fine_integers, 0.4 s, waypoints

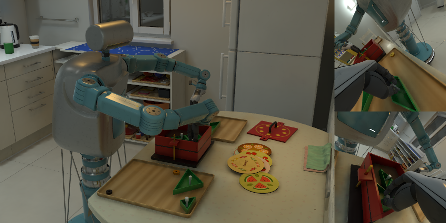R 505 -30 867, -5 3 -100, -48 87 5, 5, tips 15 36 124, 25 57 126, 7 56 125. L 461 470 816, 0 0 -100, 24 97 0, 4, tips 15 -37 125, 24 -55 126, 6 -57 125. Base. Camera 661 -1654 1614, -16 92 -35, 99 17 -1
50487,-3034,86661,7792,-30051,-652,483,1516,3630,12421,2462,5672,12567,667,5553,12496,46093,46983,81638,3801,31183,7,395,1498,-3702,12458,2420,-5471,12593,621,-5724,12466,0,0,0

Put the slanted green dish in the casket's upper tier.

50434,-3105,86550,7804,-30035,-643,1053,1516,3430,12421,2474,5978,12566,666,5856,12493,46191,46581,90543,3662,31117,-35,0,1595,-4718,12061,2219,-4881,12296,620,-5303,12359,0,-7,2
